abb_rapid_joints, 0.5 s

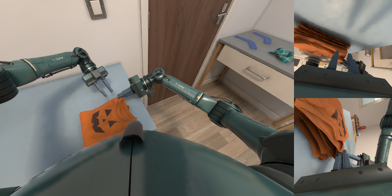R joints 46 18 -56 79 -68 63 -164, 440 86 88, -25 91 -32, -9 31 95, 3. L joints 83 29 -104 54 -41 94 62, 483 154 77, -55 -51 -66, 68 -73 0, 27. Torso joints 364. Base. Head -6 52. Camera 104 -8 485, 62 -6 -78, -10 -99 0
T_ROB_R: MoveAbsJ [45.9,18.2,-55.9,79.4,-68.2,63.1,-163.8], vmax, fine, tool0;
T_ROB_R: g_MoveTo 2.6;
T_ROB_L: MoveAbsJ [83.3,29.3,-103.7,54.2,-40.6,94.1,62.5], vmax, fine, tool0;
T_ROB_L: g_MoveTo 27.0;
Set_torso [364.2];
Set_base [0.0,0.0,0.0];
Set_head [-5.8,51.7];

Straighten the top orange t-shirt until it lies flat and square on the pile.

T_ROB_R: MoveAbsJ [47.0,18.8,-55.7,82.0,-68.4,62.8,-160.8], vmax, fine, tool0;
T_ROB_R: g_MoveTo 0.3;
Set_base [0.1,0.0,0.0];
